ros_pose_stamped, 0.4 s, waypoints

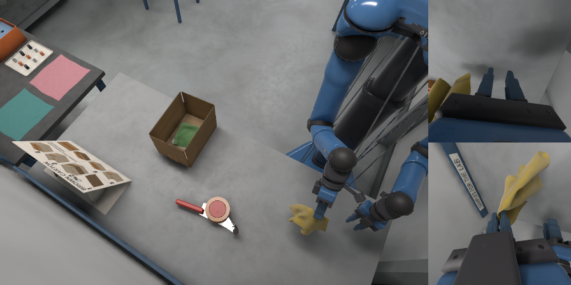R 519 -57 291, 59 15 -80, -81 8 -58, 8. L 430 102 128, 26 -19 -95, 34 94 -9, 28. Base. Camera 826 -233 1239, -35 -26 -90, -51 86 -5
right_pose: {position: {x: 0.5185, y: -0.0566, z: 0.2912}, orientation: {x: -0.658, y: 0.682, z: -0.157, w: 0.278}}
right_gripper: {position: 0.0083}
left_pose: {position: {x: 0.4299, y: 0.1016, z: 0.1283}, orientation: {x: 0.163, y: 0.973, z: -0.072, w: 0.144}}
left_gripper: {position: 0.0281}
base: {forward: 0.0000, left: 0.0000, turn_left: 0.000}

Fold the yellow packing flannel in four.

right_pose: {position: {x: 0.5185, y: -0.0565, z: 0.2912}, orientation: {x: -0.658, y: 0.681, z: -0.157, w: 0.278}}
right_gripper: {position: 0.0044}
left_pose: {position: {x: 0.4299, y: 0.1015, z: 0.1283}, orientation: {x: 0.163, y: 0.973, z: -0.070, w: 0.145}}
base: {forward: -0.0080, left: -0.0174, turn_left: 0.000}
